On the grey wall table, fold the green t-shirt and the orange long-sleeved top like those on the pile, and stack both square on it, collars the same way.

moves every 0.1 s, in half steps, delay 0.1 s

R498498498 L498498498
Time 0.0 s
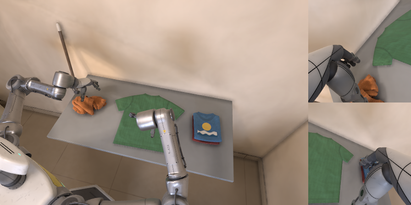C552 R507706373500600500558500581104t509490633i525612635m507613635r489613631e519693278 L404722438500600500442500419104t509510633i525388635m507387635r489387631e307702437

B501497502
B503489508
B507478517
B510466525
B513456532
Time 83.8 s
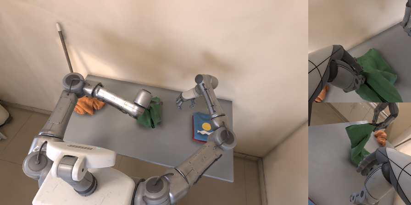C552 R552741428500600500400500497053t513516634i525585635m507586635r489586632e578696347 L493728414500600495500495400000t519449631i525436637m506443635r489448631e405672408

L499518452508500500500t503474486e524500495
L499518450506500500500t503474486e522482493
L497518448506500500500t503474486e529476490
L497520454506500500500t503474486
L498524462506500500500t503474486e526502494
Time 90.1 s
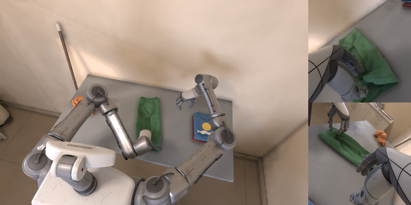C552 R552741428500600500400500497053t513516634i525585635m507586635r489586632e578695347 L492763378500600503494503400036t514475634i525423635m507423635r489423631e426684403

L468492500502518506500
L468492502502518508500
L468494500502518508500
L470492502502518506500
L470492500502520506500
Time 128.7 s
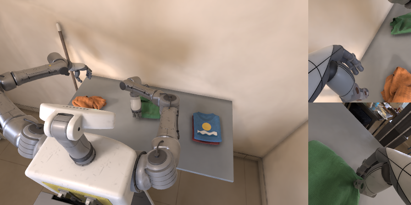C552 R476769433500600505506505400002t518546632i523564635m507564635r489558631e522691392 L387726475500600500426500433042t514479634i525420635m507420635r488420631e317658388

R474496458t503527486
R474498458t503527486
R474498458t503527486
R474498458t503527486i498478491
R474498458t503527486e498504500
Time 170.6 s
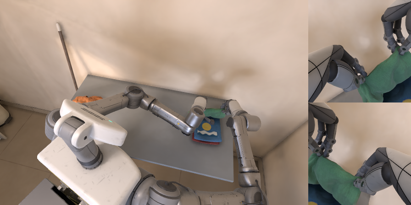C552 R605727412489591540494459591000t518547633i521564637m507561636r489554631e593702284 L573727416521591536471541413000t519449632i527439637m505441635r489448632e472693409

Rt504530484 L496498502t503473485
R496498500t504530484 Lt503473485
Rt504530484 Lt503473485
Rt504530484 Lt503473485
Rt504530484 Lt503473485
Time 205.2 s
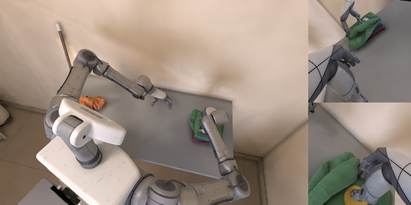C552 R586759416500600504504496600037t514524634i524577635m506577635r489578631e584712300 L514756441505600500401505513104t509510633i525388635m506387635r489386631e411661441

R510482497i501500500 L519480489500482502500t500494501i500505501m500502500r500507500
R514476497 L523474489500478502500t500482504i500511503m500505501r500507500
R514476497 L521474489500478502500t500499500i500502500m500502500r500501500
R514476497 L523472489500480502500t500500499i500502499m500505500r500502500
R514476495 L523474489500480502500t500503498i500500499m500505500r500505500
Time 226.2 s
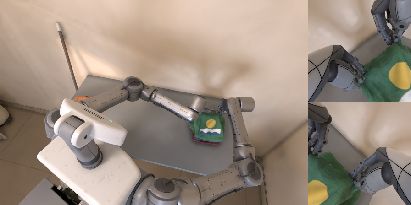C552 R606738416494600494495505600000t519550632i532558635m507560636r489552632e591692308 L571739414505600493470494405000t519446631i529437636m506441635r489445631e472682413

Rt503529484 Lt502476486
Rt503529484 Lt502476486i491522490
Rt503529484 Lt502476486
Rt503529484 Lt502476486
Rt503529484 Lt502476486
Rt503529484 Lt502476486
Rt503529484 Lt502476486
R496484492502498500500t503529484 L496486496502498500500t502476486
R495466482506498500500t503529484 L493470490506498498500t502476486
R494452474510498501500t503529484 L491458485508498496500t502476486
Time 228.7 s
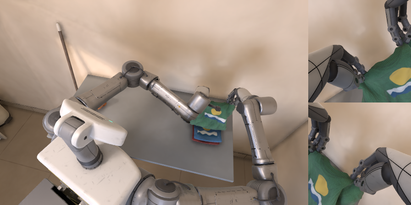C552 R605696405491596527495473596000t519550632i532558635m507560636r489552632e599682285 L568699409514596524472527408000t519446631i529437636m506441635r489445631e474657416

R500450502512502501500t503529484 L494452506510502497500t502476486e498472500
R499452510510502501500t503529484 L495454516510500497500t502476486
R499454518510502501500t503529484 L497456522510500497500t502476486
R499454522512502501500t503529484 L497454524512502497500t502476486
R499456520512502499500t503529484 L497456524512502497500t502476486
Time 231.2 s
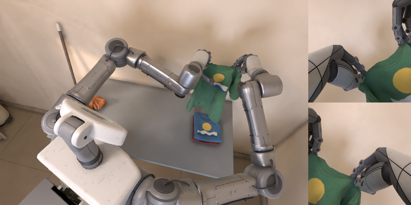C552 R602651421496578562504438578000t519550632i532558635m507560636r489552632e598677297 L564655430530579554469561428000t519446631i528437636m506441635r489445631e459633423

Rt503529484 Lt502476486
Rt503529484 Lt502475486i502528488 B500500502
Rt503529484 Lt502475486 B497499512
Rt503529484 Lt502476486 B494498527
Rt503529484 L492496500t502476486i495526489r500501500 B490497544
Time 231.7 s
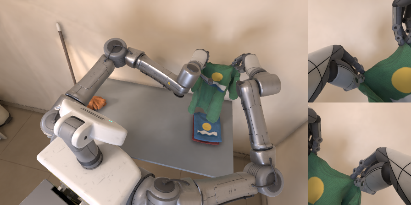C552 R600651424495578562503438578000t519550632i532558635m507560636r489552632e598677299 L561655433529579554470561427000t519446631i528436637m506442634r489445631e457633423

Rt503529484 Lt502476486 B487496557
Rt503529484 Lt502476486 B485495566
Rt503529484 Lt502476486 B484494569
Rt503529484 Lt502476486 B485494567
Rt503529484 Lt502476486 B486495560
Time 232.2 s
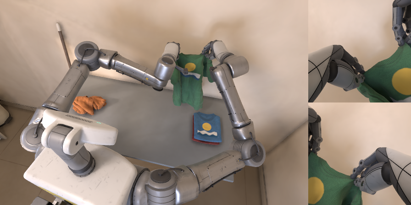C552 R564651448482578559485438577000t519550632i532558635m507560636r489552632e592677324 L525655447516579559487561422000t519446631i526436637m506442634r489446631e429633416

Rt503529484 Lt502476487 B489497547
Rt503529484 Lt502476487 B493498532
Rt503529484 Lt502476486 B497499515
Rt503529484 Lt502476486
Rt503529484 Lt502476486m500509496
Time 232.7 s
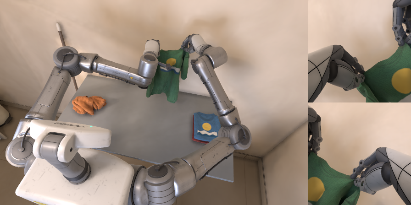C552 R543651457475578557476438575000t519550632i532558635m507560636r489552632e585677340 L504655452509579561497561421000t519446631i526435637m506442635r489446631e409633407

Rt503529484 Lt502476486
Rt503529484 Lt502476486
Rt503529484 Lt502476486m500509495
Rt503529484 Lt502476486
Rt503529484 Lt502476486
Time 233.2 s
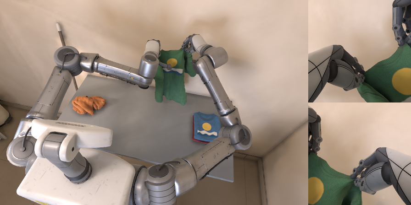C552 R544651457474578557476438575000t519550632i532558635m507560636r489552632e585677340 L504655452509579561497561421000t519446631i526435637m506442635r489446631e409633407

Rt503529484 Lt502476486
Rt503529484 Lt502476486
Rt503529484 Lt502476486
Rt503529484 Lt502476486
Rt503529484 Lt502476486
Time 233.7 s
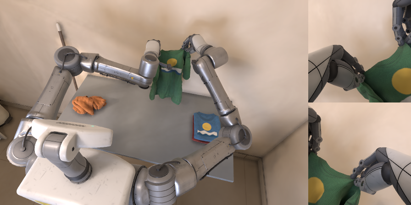C552 R544651457474578557476438575000t519550632i532558635m507560636r489552632e585677340 L505655452509579561497561421000t519446631i526435637m506442635r489446631e410633407

Rt503529484 Lt502476486
Rt503529484 Lt502476486
R490498501500502500500t503529484 L490500503500502500500t502476486
R474500506500508500500t503529484 L477502517500508500500t502476486
R461502512500512500500t503529484 L464502528500510500500t502476486
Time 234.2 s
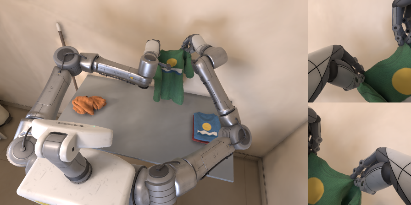C552 R543651458475578557477438575000t519550632i532558635m507560636r489552632e584677341 L504655453510579561496561421000t519446631i526435637m506442635r489446631e409633407

R453504515500512498500t503529484 L458502532500512498500t502476486
R455504513500512498500t503529484 L458504532500514498500t502476486
R457502512500512500500t503529484 L462504530500514500500t502476486e444510507
R461504512500512500500t503529484 L464502528500512500500t502476486e448506503
R461504514502512500500t503529484 L464502528500512500500t502476486e450510503
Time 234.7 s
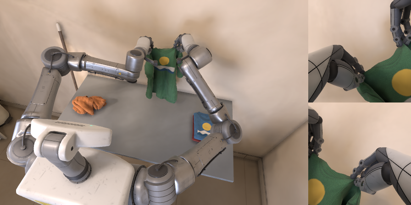C552 R533653462482579559485438577000t519550632i532558635m507560636r489552632e579680348 L495656461516579559487561422000t519446631i526435637m506442635r489446631e394636409

R457504514500512500500t503529484 L462504530500512498500t502476486e448516503
R455502513500514500500t503529484 L460502532500512498500t502476486e448514501
R457502514500514498500t503529484 L460506532500514500500t502476486e450514499
R457504514500512498500t503529484 L462502530502514500500t502476486e454514497
R459504514500512500500t503529484 L462504530500512498500t502476486e456516497
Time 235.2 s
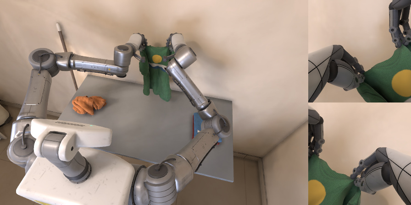C552 R523654466489579561494438579000t519550632i532558635m507560636r489552632e570683356 L486658470523579557478561424000t519446631i526435637m506442635r489446631e381638409

R459504514500512500500t503529484 L464504530500512498500t502476486e456514495
R459502514500512500500t503529484 L464502530500512498500t502476486
R459504514500512500500t503529484 L464504530500514500500t502476486
R467502510500510500500t503529484 L469500524500510500500t502476486
R482500503502506498500t503529484 L481498511t502476486
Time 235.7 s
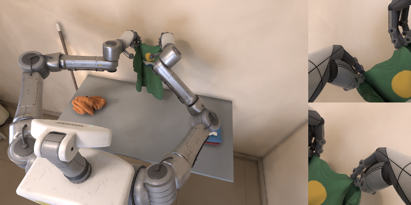C552 R512656471496579561504439579000t519550632i532558635m507560636r489552632e559685365 L476659479530579554469561427000t519446631i526435637m506442634r489446631e367641407

Rt503529484 Lt502476486
R502500496500500500500t503529484 L504498494502502500500t502476486
R504498496t503529484 Lt502476486
Rt503529484 Lt502476486
Rt503529484 Lt502476486
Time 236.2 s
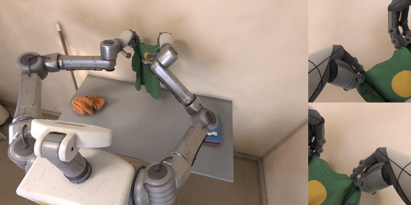C552 R512656471497579562504438579000t519550632i532558635m507560636r489552632e558685365 L476659479531578554468562428000t519446631i526435637m506442634r489446631e367641407

Rt503529484 Lt502476486
Rt503529484 Lt502476486
Rt503529484 Lt502476486
Rt503529484 Lt502476486
Rt503529484 Lt502476486
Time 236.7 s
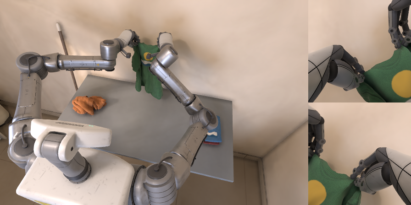C552 R512656471497579562504438579000t519550632i532558635m507560636r489552632e558685365 L476659479531578554469562428000t519446631i526435637m506442634r489446631e367641407

Rt503529484 L498498498t502476486
Rt503529484 Lt502476486
Rt503529484 Lt502476486
Rt503529484 Lt502476486
Rt503529484 Lt502476486
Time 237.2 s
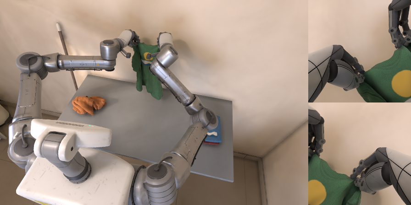C552 R512656471497579562504438579000t519550632i532558635m507560636r489552632e558685365 L476660479531578554469562428000t519446631i526435637m506442634r489446631e366641407

Rt503529484 Lt502476486
Rt503529484 Lt502476486
Rt503529484 Lt502476486
Rt503529484 Lt502476486
Rt503529484 Lt502476486
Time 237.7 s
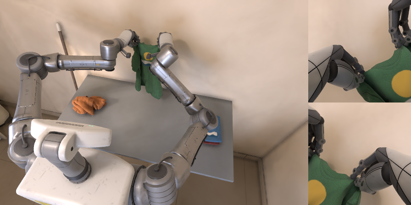C552 R512656471497579562504438579000t519550632i532558635m507560636r489552632e558685365 L476660479531578554469562428000t519446631i526435637m506442634r489446631e366641407

Rt503529484 Lt502476486
Rt503529484 Lt502476486
Rt503529484 Lt502476486
Rt503529484 Lt502476486
Rt503529484 Lt502476486
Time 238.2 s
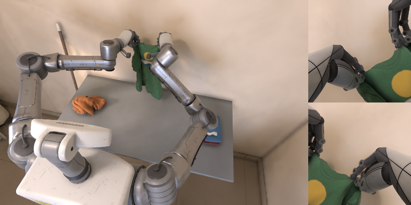C552 R512656471497579562504438579000t519550632i532558635m507560636r489552632e558685365 L476659479531578554469562428000t519446631i526435637m506442634r489446631e366641407

Rt503529484 Lt502476486
Rt503529484 Lt502476486
Rt503529484 Lt502476486
Rt503529484 Lt502476486
Rt503529484 Lt502476486
R500506502t503529484 L502506502t502476486
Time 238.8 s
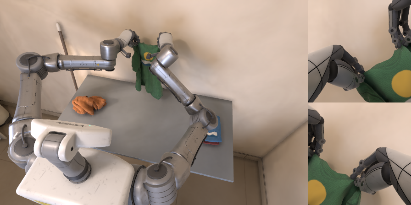C552 R512656471497579562504438579000t519550632i532558635m507560636r489552632e558685365 L476659479531578554469562428000t519446631i526435637m506442634r489446631e366641407

R503522512t503529484 L503522514t502476486
R507536522t503529484 L505534522t502476486
R508538527t503529484 L504538526t502476486
R509538525t503529484 L505538524t502476486
R509536523t503529484 L505536524t502476486e516528507
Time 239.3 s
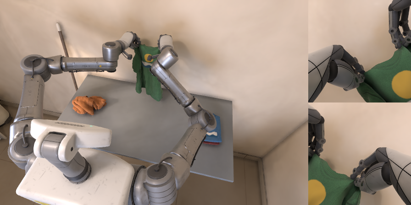C552 R513662475497579562504439579000t519550632i532558635m507560636r489552632e557689365 L477666484531579554468562428000t519446631i526435637m506442634r489446631e369646409

R502534506t503529484 L500536506t502476486e510522505
R495532480500500500500t503529484 L493532480498500500500t502476486e498522502
R490530457498500500500t503529484 L488530459t502476486e488524499
R489528451t503529484 L489526453498500500500t502476486e482516497
R489530453498500500500t503529484 L489530453t502476486
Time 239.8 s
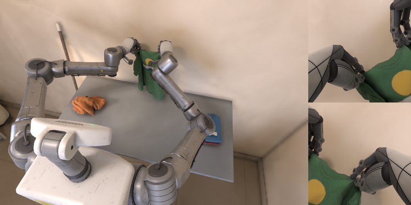C552 R513672475497579561504439579000t519550632i532558635m507560636r489552632e557695362 L476675483531579553469561427000t519446631i526435637m506442634r489446631e368652409

R488532457496500502500t503529484 L491530455498500502500t502476486
R488530457t503529484 L490530457t502476486
R489532455496500500500t503529484e511522477 L491530455496500502500t502476486
R489532453496500500500t503529484 L489534453496500502500t502476486
R491536453494500500500t503529484 L489536453496500502500t502476486
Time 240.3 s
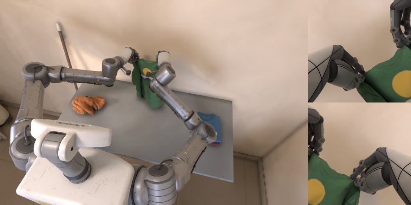C552 R510681463496580560504441580000t519550632i532558635m507560636r489552632e560703356 L474684472530580552468559426000t519446631i526435637m506442634r489446631e363656408

R489542453494500500500t503529484 L489542453494500504500t502476486e490516499
R489544453494500500500t503529484 L491542455494500504500t502476486e494512500
R489544453492500502500t503529484 L489542455494500504500t502476486
R489544453492500502500t503529484 L489542455494500504500t502476486
R487542453492500500500t503529484 L489540455494500502500t502476486
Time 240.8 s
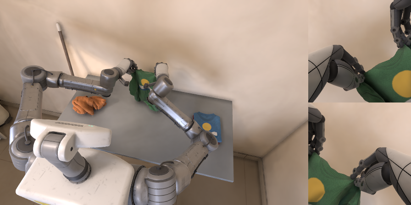C552 R508692451496583556505445583000t519550632i532558635m507560636r489552632e562711349 L471695460528583548467555423000t519446631i526435637m506442634r489446631e360660407

R487542453492500500500t503529484 L491542453494500502500t502476486
R489542453494500500500t503529484 L491542453494502504500t502476486e496518498
R489544453494500500500t503529484 L491544453494500504500t502476486e496518498
R489544453494500502500t503529484 L489542455494500504500t502476486e498518498
R489542453492500502500t503529484 L489542455494500504500t502476486
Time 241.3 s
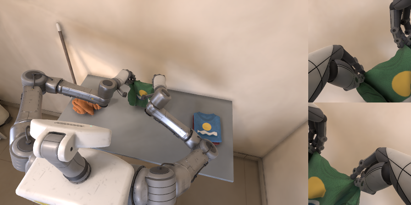C552 R505704439496586551505449586000t519550632i532558635m507560636r489552632e562719341 L468707448526586544466551421000t519446631i526435637m506442634r489446631e357666406

R489542453492500500500t503529484e504518472 L488542457492500504500t502476486
R488540457492500500500t503529484 L490538457492500504500t502476486
R490538459492500502500t503529484 L492536459492500504500t502476486
R490538459490500501500t503529484 L492538461492500504500t502476486
R490538461490500499500t503529484 L490536461492500504500t502476486
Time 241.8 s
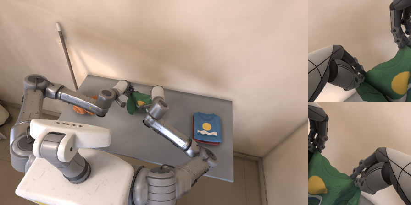C552 R502715427496589545505455589000t519550632i532558635m507560636r489552632e563725333 L466718437524589538465544418000t519446631i526435637m506442634r489446631e357672405

R490538461492500500500t503529484 L490538461492500504500t502476486e500516498
R490538459492500500500t503529484 L492536461492500504500t502476486
R490538459490500501500t503529484 L492536461492500504500t502476486
R490538459490500501500t503529484 L490536461492500504500t502476486
R490538459492500500500t503529484 L490536461494500504500t502476486
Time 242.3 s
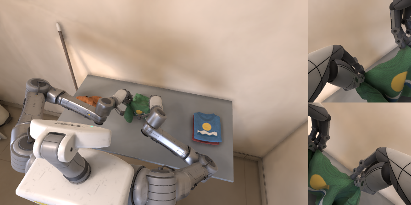C552 R500726417495592538506462593000t519550632i532558635m507560636r489552632e562730326 L463728427521593531464537415000t519446631i526435637m506442634r489446631e356678404

R488538459492500500500t503529484e502512472 L490536461494500504500t502476486
R490538461490500499500t503529484e503510476 L490538461492500504500t502476486
R490540461490500501500t503529484 L492538461492500504500t502476486
R490540461492500502500t503529484 L492538461492500504500t502476486e504520496
R490540459492498502500t503529484 L492536463492500504500t502476486e502518496
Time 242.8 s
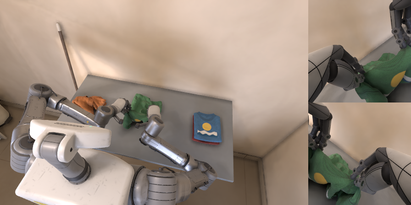C552 R497737407495595530506470595000t519550632i532558635m507560636r489552632e561735318 L461738417519595525463530412000t519446631i526435637m506442634r489446631e356685402

R490540459490500499500t503529484 L490538463492500506500t502476486e500520496
R490542459490500499500t503529484 L490540461492500506500t502476486e502524494
R488542459490500501500t503529484 L490540461492500504500t502476486e502526492
R490542459490500501500t503529484 L492540463490500503500t502476486e500526492
R490542459490500499500t503529484 L492538463490500503500t502476486e500524492
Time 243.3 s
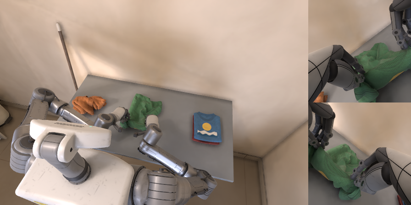C552 R495748396494597523506478597000t519550632i532558635m507560636r489552632e560739309 L459749408515597518462523410000t519446631i526435637m506442634r489446631e357691401

R490542459490500499500t503529484 L490538461492500504500t502476486e503524490
R490542461490500501500t503529484 L490540461492502504500t502476486e503524490
R490542459490500501500t503529484 L492540461492502506500t502476486
R490540459490500501500t503529484 L490538461490500505500t502476486
R488536459490500499500t503529484 L490534461490500503500t502476486
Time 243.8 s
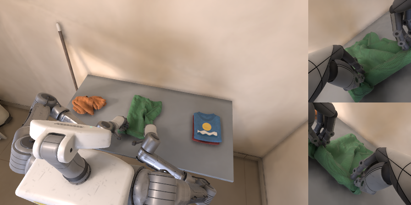C552 R492761384494599513506487599000t519550632i532558635m507560636r489552632e558743299 L456761397511599509460513409000t519446631i526435637m506442634r489446631e358700398

R490536459490500499500t503529484 L490536459492500504500t502476486
R492528469t503529484 L492528467494500504500t502476486e504518492
R497514484496500502500t503529484 L495514482t502476486e504506498
Rt503529484 Lt502476486e500498500
R500498498t503529484 Lt502476486
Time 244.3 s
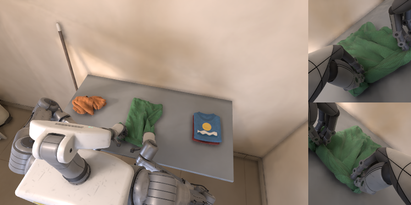C552 R490768377494600507506493600000t519550632i532558635m507560636r489552632e557744294 L454767389509600504460507408000t519446631i526435637m506442634r489446631e358704396

Rt503529484 Lt502476486
Rt503529484 Lt502476486
Rt503529484 Lt502476486
R502498500t503529484 L502500500t502476486
Rt503529484 Lt502476486
Rt503529484 Lt502476486
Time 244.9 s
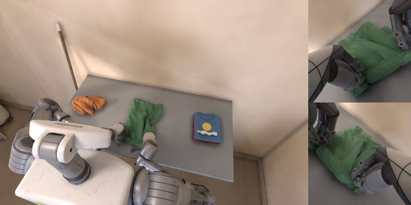C552 R490768377493600507506493600000t519550632i532558635m507560636r489552632e557744294 L455768389509600503460507408000t519446631i526435637m506442634r489446631e359704396

Rt503529484 Lt502476486
Rt503529484 Lt502476486
Rt503529484 Lt502476486
R498498496t503525487i490483493m499487494r500501500 L498498496t502479488i496525489m500508496r500499500
R498498494t501512494i491490495m499493496r500504500 L498498494498500500500t500492496i497516494m500503498r500496500
R498498494498500500500t499497501i493498499m499498499r500508500 L498498494t498509502i500507497m501498500r500493500
R498498492496500500500t498488502i495505499m500504499r500511500 L498498494498500502500t497516503i503502498m501493501r500492500
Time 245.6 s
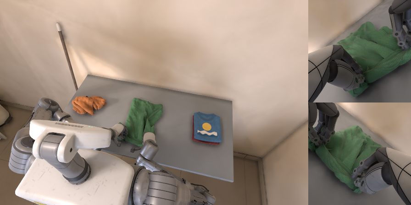C552 R490767377493600507506494600000t519549632i529560636m507560636r489554631e557744293 L455768389509600503460506408000t519447631i523434637m505443634r489444631e358704396

R498496494t498490503i497500499m500501499r500506500 L498496494498500502500t497516504i501504498m501494502
R498496494498500500500t498488501i497504499m500504499r500506500 L498496492496500502500t497516502i501498499m501492501r500494500
R498496494496500500500t499496500i499502500m500501499r500502500 L498498492t499506501i500498500m500497500
R498498492t499496500i500505500m500504500r500505500 L498498492498500500500t499504500i500494501m500495500r500494500
R496498494496500500500t500499500i501502501m500502501r500502500 L498496494498500500500t500499500i500497501m500499500r500498500
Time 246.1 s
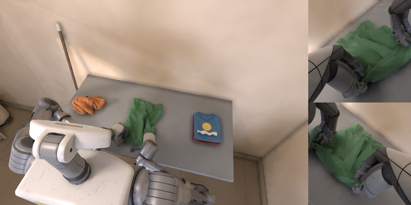C552 R490767375493600504506497600012t516536634i524563635m506564635r489564631e557744294 L454767388508600500460503408015t516467635i525436635m507434635r489434631e359704396

R496496492t499496500i501505501m500505501r500505500 L498496494496500502500t500503500i500495500m500496500r500495500
R498496494498500500500t500498500i500503500m500503500r500503500 L498496494t500501500i500498500m500498500r500498500
R498498492496500500500t499495500i500506500m500506500r500506500 L498498492498500502500t499505500i500495500m500495500r500495500
R497496488494500500500t499493500i500507500m500507500r500507500 L497498488496500502500t499506500i500494500m500494500r500494500
R495494482492500502500t499494500i500506500m500506500e503498510 L495496480492500504500r500495500e506492506
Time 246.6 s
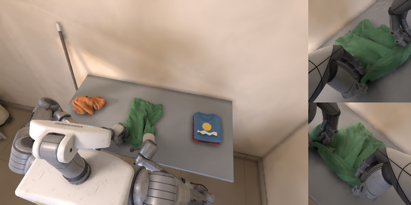C552 R490767374493600500506500600023t515531634i525570636m506570636r489571631e556744295 L454767386507600498460500408024t515469635i525430636m507429635r489429631e359704396

R493494476488500501500 L493494476490500505500
R494494474488500501500 L494494474488500505500
R494496474488498501500 L494494474488500505500
R494496474486498501500 L494494472488500505500
R495486484484500499500t500499500m500501500r500501500 L497486484488500507500i500499500r500499500
